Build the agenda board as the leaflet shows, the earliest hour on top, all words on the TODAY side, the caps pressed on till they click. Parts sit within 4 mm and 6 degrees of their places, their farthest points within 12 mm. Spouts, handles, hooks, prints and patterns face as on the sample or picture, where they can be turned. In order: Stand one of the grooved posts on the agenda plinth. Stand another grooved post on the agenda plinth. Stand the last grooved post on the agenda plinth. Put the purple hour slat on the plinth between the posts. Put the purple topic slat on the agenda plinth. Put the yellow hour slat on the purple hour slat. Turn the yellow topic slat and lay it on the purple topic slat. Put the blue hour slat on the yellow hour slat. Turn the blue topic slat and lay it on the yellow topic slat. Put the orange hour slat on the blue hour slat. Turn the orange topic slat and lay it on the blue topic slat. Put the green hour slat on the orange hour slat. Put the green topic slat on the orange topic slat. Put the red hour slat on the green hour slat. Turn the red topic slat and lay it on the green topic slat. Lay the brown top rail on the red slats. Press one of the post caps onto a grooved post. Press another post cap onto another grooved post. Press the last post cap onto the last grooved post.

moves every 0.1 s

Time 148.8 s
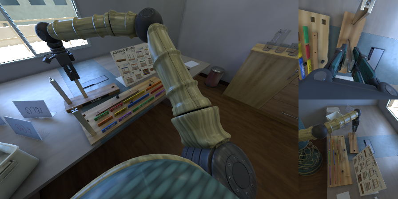C544 R381582390500600500438500579019e500516375

hold
R500507500e499506503
R500513500
R500518500
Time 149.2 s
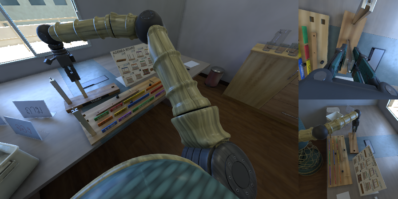C544 R381585390499600500438500579019e500517376

R500520500
R500519499
R501517500
R501518500
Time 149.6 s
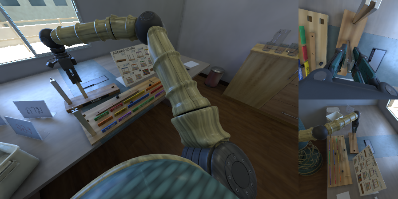C544 R381588390499600501438499579019e500518377

R500518501
hold
hold
R500509501
R500502501e501503501
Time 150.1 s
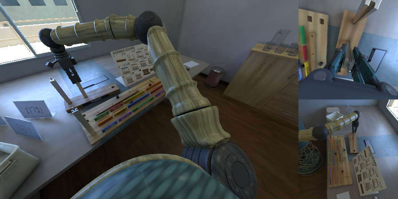C544 R381588390499600500438499579019e500518377

R501500501
R501500500500500500515
hold
hold
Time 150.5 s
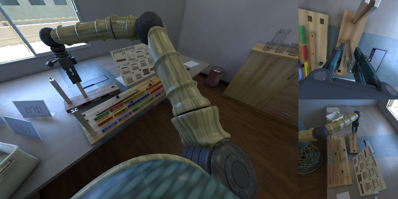C544 R381587390499600500438499579033e501518377

hold
R500499499
R500493500
R500485500
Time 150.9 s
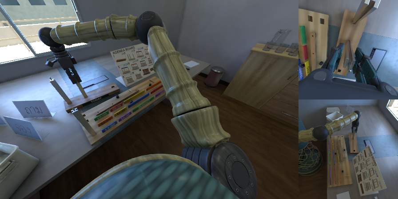C544 R381586390499600500438500579034e501518376

R500472499
R500461499e500487493
R500454499e499485491
R502455497e500484491
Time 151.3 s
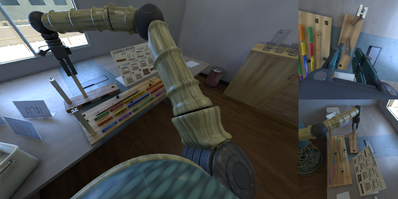C544 R381571390499600500438500579034e501512373

R508465485
R515477472500499500500
R522490463500498499500e524485498
R525497457500498499500e526488500
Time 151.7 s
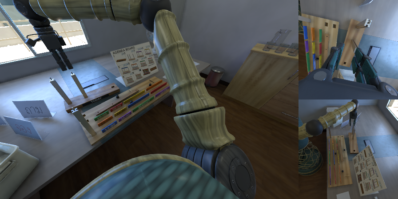C544 R387560379500600500437499578034e508504371

R525501455e526488499
R526501454499498500500e524488498
R526500454e523489498
R526500454499498499500e520490497
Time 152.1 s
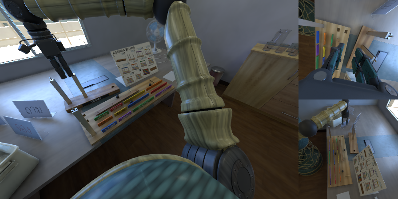C544 R397560362499600501435499576034e519499370

R526500455499498499500e519490496
R525501454499498499500e517490495
R525500454499498500500e516490495
R526500454e515490495
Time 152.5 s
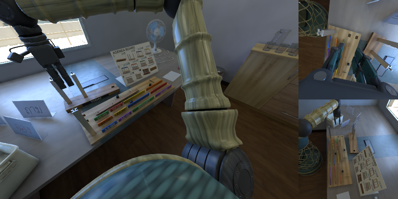C544 R410560340500600501433499574034e527494368

R526501454499498499500e513490494
R525504455499498499500e510491493
R520512463e507495496
R515522473499499499500e501500500
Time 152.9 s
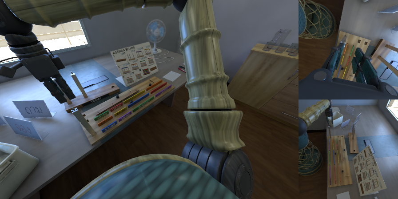C544 R421562321500600501432499573034e532490365

R508533485e495506505
R502540495e492510509
R500541500e490512510
R500538500e491512509
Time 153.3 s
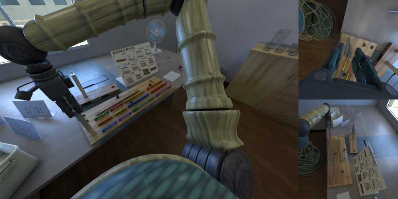C544 R423578317501600500431500572034e528494368

R500530499
R500520499
R500509500
hold
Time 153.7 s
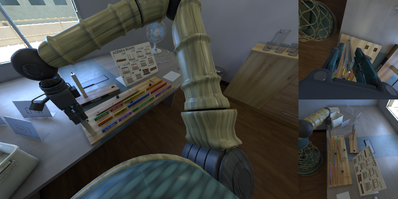C544 R423588317501600500431501572034e526496369

hold
hold
R500499499500500500466
hold
R500500500
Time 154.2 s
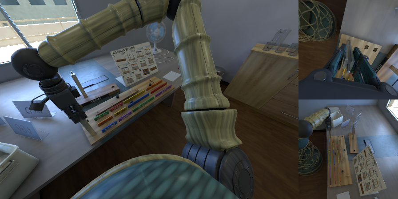C544 R423587317501600500431501572019e526496369

hold
R499496500
R499489500
R500477500e508494497
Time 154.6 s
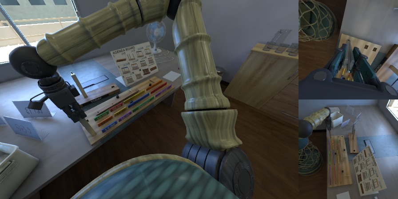C544 R423586317501600500431501572019e526495369

R500464501e512492496
R500461512e515493497
R499469528500501500500e517499502
R499481542e518507507
